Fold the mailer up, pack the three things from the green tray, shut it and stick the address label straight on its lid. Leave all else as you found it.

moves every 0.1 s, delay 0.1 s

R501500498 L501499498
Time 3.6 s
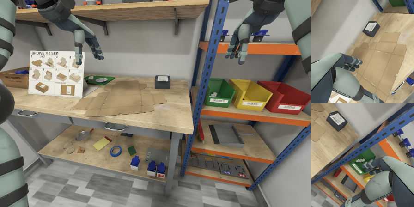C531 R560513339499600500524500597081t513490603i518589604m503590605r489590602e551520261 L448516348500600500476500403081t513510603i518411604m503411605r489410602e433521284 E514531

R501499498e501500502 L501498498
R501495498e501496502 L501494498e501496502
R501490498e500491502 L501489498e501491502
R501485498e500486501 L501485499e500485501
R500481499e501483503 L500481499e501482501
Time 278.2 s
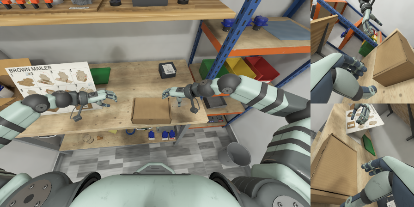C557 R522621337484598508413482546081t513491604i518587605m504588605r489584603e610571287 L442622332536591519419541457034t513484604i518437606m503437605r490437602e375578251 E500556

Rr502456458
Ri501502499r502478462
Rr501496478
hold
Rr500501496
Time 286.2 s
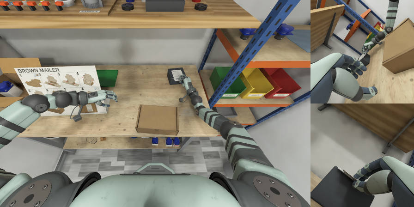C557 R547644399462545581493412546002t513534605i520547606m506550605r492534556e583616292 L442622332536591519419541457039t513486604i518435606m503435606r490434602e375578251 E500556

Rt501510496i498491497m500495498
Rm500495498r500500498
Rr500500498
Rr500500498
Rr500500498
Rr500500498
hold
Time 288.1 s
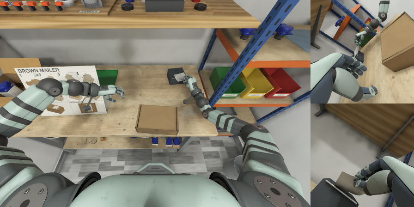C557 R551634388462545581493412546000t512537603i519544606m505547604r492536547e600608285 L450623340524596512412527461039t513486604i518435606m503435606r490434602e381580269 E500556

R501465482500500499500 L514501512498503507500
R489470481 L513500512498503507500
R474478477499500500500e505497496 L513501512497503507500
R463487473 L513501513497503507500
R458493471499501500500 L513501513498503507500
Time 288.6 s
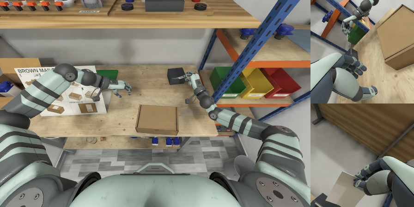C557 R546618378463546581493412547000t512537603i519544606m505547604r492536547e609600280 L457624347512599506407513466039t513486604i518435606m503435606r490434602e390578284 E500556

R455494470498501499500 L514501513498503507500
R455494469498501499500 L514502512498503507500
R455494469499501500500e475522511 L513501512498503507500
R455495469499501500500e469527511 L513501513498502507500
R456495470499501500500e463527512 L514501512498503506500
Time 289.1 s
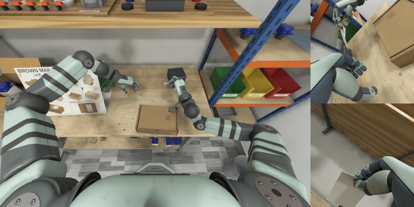C557 R522615361465549580494414550000t512537603i519544606m505547604r492536547e601607284 L464625355498600501404499472039t513486604i518435606m503435606r490434602e404573296 E500556

R458495472498501500500t502507498i499493497e459527511 L513501511498503506500
R467496477 L510501509499502505500
R479497485 L506500505499501503500
R490498492 L503499501500501502500
hold
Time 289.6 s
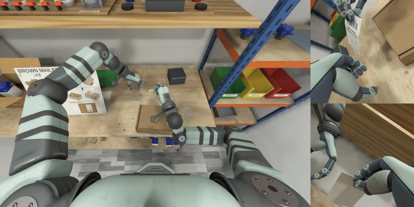C557 R502613349466551579495415552000t512536604i520543605m505547604r492536547e583620288 L469626361489599497404489476039t513486604i518435606m503435606r490434602e418568304 E500556

hold
hold
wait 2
R500499498 L500500499
hold
hold
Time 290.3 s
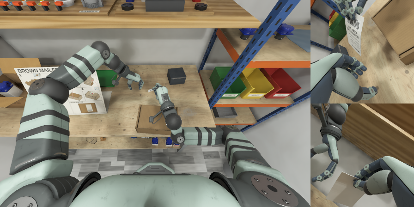C557 R501613348466551579494415552000t512536604i520543605m505547604r492536547e582620288 L469626361488599498404488476039t513486604i518435606m503435606r490434602e418568304 E500556

hold
B496501497
B486506488
B472512477
B459517467
B452519462
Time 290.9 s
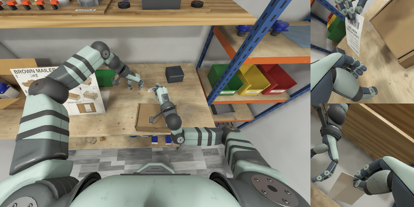C557 R501614347466551579495415553000t512536604i520543605m505547604r492536547e581620285 L469627360488599497404487476039t513486604i518435606m503435606r490434602e417568301 E500556

B452520461
Rt503508497 B457518465
B468514473
B482507485
hold
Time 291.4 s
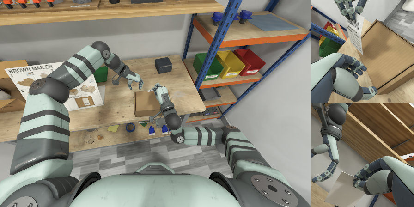C556 R501613349466550579494415552000t513536604i520543605m505547604r492536547e582621291 L470626363488599498404488477039t513486604i518435606m503435606r490434602e419568307 E500556

hold
hold
hold
R499497494500500500500
hold
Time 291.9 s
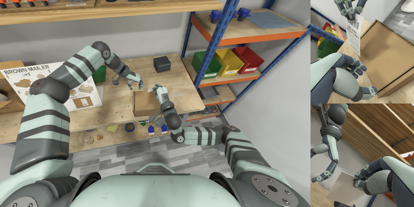C557 R501614348466551579494415552000t513536604i520543605m505547604r492536547e582620287 L469627361488599497404488477039t513486604i518435606m503435606r490434602e418568303 E500556

R500499498
hold
hold
hold
R500503500
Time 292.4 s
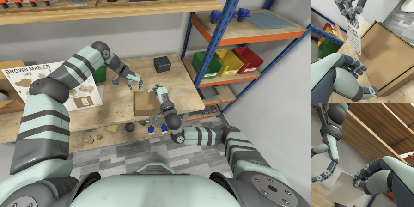C557 R501613348466551579495415553000t513536604i520543605m505547604r492536547e582620288 L470627361488599497404488477039t513486604i518435606m503435606r490434602e418568304 E500556

R499509503
R499516508
R499521510
R499522506i498493497
R499520500
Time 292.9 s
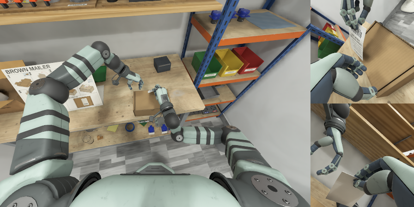C557 R501620352466551579495415552000t513536604i520543605m505547604r492536547e582621288 L469626361488599498404488476039t513486604i518435606m503435606r490434602e418568304 E500556

R501518495
R501517492
R501516491 L500499499
R501516490e498510491
R501515489
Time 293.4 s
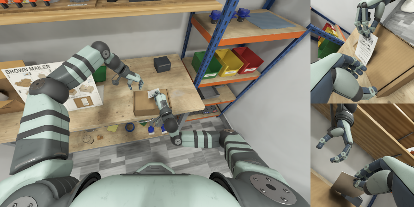C557 R501630350466551579494415552000t513536604i521543605m505547604r492536547e581624285 L469626361488599498404488476039t513486604i518435606m503435606r490434602e418568304 E500556

R501514489
R501510492
R501506494500501501500
R500503496
hold
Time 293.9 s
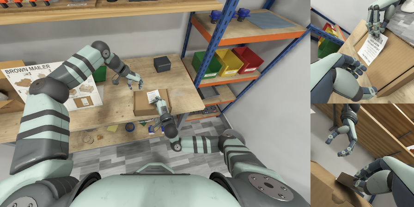C557 R502637346466551579494415552000t513536604i521543605m505547604r492536547e581628281 L469626362488599498404488476039t513486604i518435606m503435606r490434602e419568305 E500556

hold
R501500499499500501500
R501500499499501502500
R501499499500503504500e493506495
R501499499500505506500
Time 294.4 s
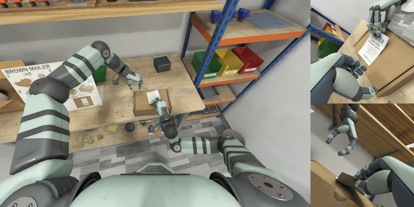C557 R502638345466551579496415553000t513536604i521543605m505547604r492536547e580628281 L469626362488599498404488476039t513486604i518435606m503435606r490434602e419568304 E500556

R502499499499505507500e489511490
R502499499499505508500
R502500499499505508500e489511490
R501499499500505507500
R502499499500504505500e491508492
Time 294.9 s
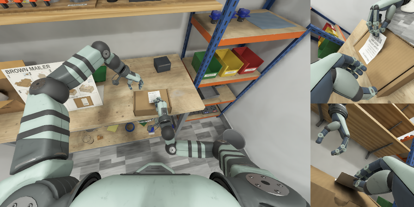C557 R502638345467548581511416554000t513536604i521543605m505547604r492536547e575634275 L469626362488599498404488476039t513486604i518435606m503435606r490434602e419568305 E500556

R501499499500503503500
hold
hold
Rt503506498i498494498m500498499 L505501499
Rt501502499i499498499m500499499 L510503498
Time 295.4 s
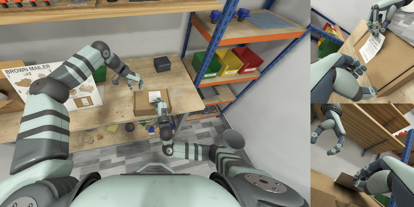C557 R503638345468546583520418553000t513536604i521543605m505547604r492536547e572636273 L469626362488599498404488476039t513486604i518435606m503435606r490434602e419568305 E500556

Rt500499500i500501500m500501500 L517505497
R501499499 L523507497499500500500
Rt500499500i500501500m500501500 L526508497
Rt500499500i500501500m500502500 L526508497
Rt500497500i500503500m500503500 L526508497
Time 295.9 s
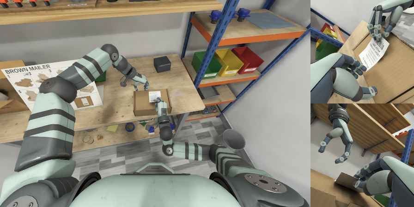C557 R503638345468546583519418553000t513535604i521544605m505549604r492536547e572636273 L479630361488599496404487476039t513486604i518435606m503435606r490434602e424570307 E500556

Rt500491500i500509500m500507500r500499502 L525508497
Rt500488500i500509500m500507501r500499504 L521509497
Rt500489500m500504501r500498505 L517510497
Rt500492500m500501501r500499505 L510510498
Rt500495500m500498500r500500504 L503511498
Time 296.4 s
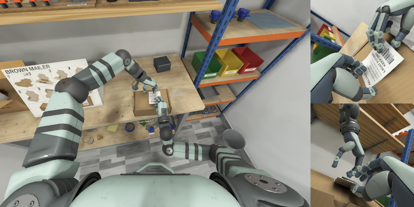C557 R503638345468546583520418553018t512524604i521553605m505556605r492534551e572636273 L491635360488599496404487476039t513486604i518435606m503435606r490434602e432572309 E500556

Rr500500503 L500511498
Rt501499500i499500500m500499500 L499511498e503510501
Rt501501501 L500507499
L500504499
Rt501502501
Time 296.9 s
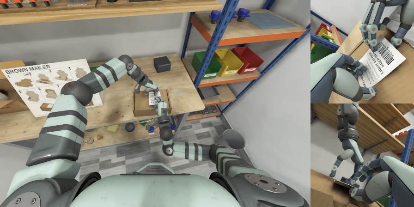C557 R503638345468546583520418553022t512520604i520554605m505555605r492534555e572636273 L493641360488599497404488476038t513486604i518436605m503435605r490434602e433576309 E500556

Rt502502500 Li500498500
Rt502503500
hold
Rt501502500 Li500497500
hold
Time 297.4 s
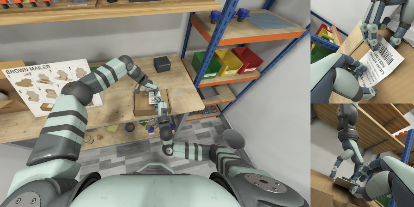C557 R503638346468546583519418553018t513524605i520554605m505555605r492534555e572636273 L493641361489599497403488477038t513486604i518436605m503435605r490434602e433576310 E500556

hold
hold
Li500496501
R499500500
hold
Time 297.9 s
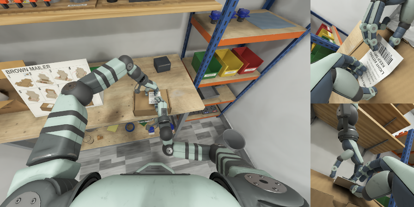C557 R503638346468546583520418553017t513525605i520554605m505555605r492534555e572636273 L493641361489599497403488477038t513486604i518436605m503435605r490434602e433577310 E500556

hold
hold
R500499498500499501500e502503495 Li500495500
R500499496500498501500e505503492
R501499493500496500500e509501493
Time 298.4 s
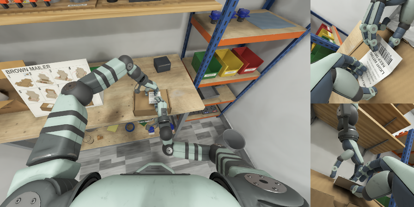C557 R503638346467546583520418553017t513525605i520554605m505555605r492534555e572637272 L492641361489599497403488477038t513486604i518436605m504435605r490434602e433576310 E500556

R502498491500495500500e513499493
R502498489500494500500e515497495 Li500498501
R502498488500493500500 Lm499498501
R501498488500493500500t501500500 Li499499500
R502498491500494500500t500499500 Li499500500
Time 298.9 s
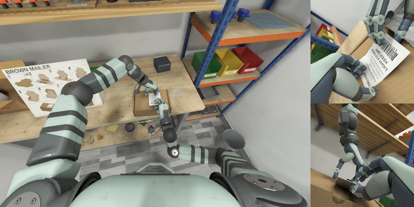C557 R503637341459546579514418555017t513524605i520554605m505555605r492534555e579636269 L493641361489599497403488477040t513486604i518433606m503435605r490434602e433576309 E500556

R501499494500496500500t499500500 L499503499m500499500
R501499496500498500500 Li500501500
hold
Li500501500
hold
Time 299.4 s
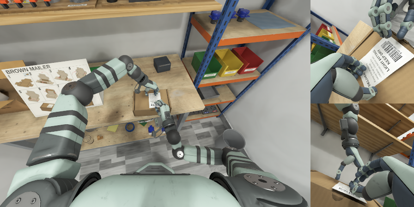C557 R503637338454546576511418556018t513524605i520554605m505555605r492534555e584634269 L493641361489599497403488477040t513486604i518433605m503435605r490434602e433577310 E500556

hold
R501498498501498500500 Li500502500m501498500
R503495496501497500500
R506493495500496500500 L498504498
R507491494500495500500 L498504498
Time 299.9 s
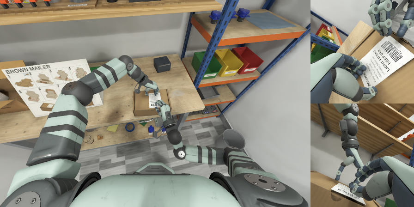C557 R504636338452546575509418556018t512524605i520554605m505555605r492534555e586633269 L493641361489599497403488477040t513486604i518434605m504434605r490434602e433577310 E500556

R507491494500494500500 Li499502500m500499501
R510491494500494500500 L498502498
R519491494500491500500 L499497498500500500500
R528490495500488500500 L501492496500500499500i500502500
R533489495500487500500e544458488 L508491492501500495500i501500500
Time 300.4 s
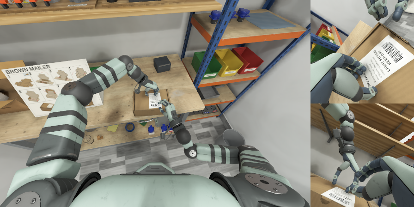C557 R510631334443546568502418557018t512524605i520554605m505555605r492534555e599624269 L493641361489599497403489476039t513486604i517436605m504434606r490434602e432576309 E500556

R534489494500487500500 L514496488502501491500m500501499
R534489494501487500500 L513502487502501491500i500499500
R533490495501487500500 L509506491502500493500i500499500
R529492496500488500500 L504510496
R524493497500490500500 L500510498
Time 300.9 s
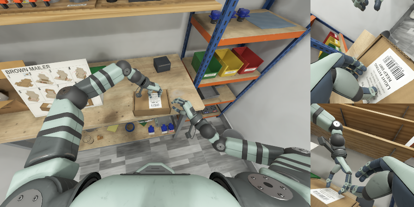C557 R529625332428546553488418555017t512524605i520554605m505555605r492534555e619600261 L499640356501600500403501477039t513486604i518435605m504434605r490434602e426581307 E500556

R513495498500494500500 L499506499
R503498499
L498501499
L498496497
L499491490
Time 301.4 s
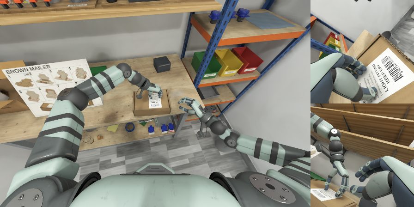C557 R535623331423546545483418554017t512524605i520554605m505555605r492534555e622594258 L499642356502600500403502477039t512487604i518435605m504434605r490434602e426582308 E500556

L500488481
L501493472e487506495
L502499468e487510494
L501506477
L500510488
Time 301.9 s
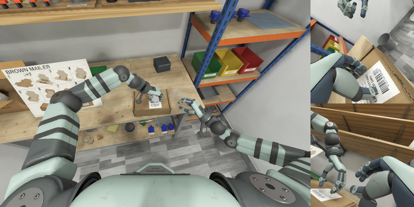C557 R535623331423546545483418554017t512524605i520554605m505555605r492534555e622594257 L500639346502600501403502477039t513486604i518435605m504434605r490434602e420584305 E500556

L500510495
L499508498
hold
hold
L498503501
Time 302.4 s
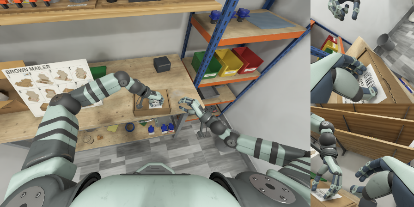C557 R535623331423546545483418554017t512524605i520554605m505555605r492534555e622594258 L501642343502600501403502477039t512486604i518435605m504434605r490434602e418586304 E500556

L498503504
L498503505
L498503504
L498503503t497500500
Lt496500500
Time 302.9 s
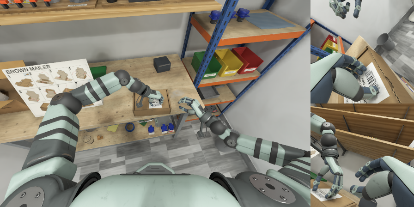C556 R535623331423546545483418554017t512524605i520554605m505555605r492534555e622594258 L500642345502600500403502477040t515487604i518435605m504434605r490434602e419585305 E500556

hold
Lt496500500
L498503500t496500501
L498503505t496499501
L497503511
L497503517t495499500
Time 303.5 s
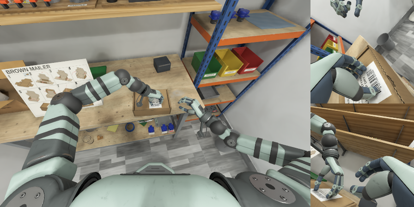C556 R535623331423546545483418554017t512524605i520554605m505555605r492534555e622594258 L500642346502600500403502477040t514487605i518435605m504434605r490434602e420585305 E500556

L496503521
L496504523
L496504522t495500499
L496504522e516499504
L496503522e518500504
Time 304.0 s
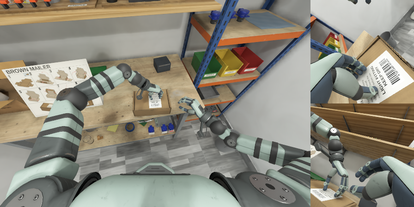C556 R535623331423546545483418554017t512524605i520554605m505555605r492534555e622594258 L499642356502600500403502477039t514486605i518435605m504434605r490434602e426582308 E500556

L496499519
L497494514t495500500
L498487507
L499483501t502500500
L499489498t504500500
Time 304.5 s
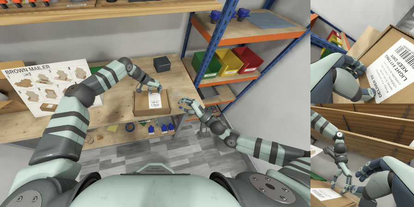C557 R535624331423546545483418555017t512524605i520554605m505555605r492534555e622594257 L498639364502600500403502477039t508486604i518435605m504434605r490434602e433579309 E500556

hold
hold
hold
hold
hold
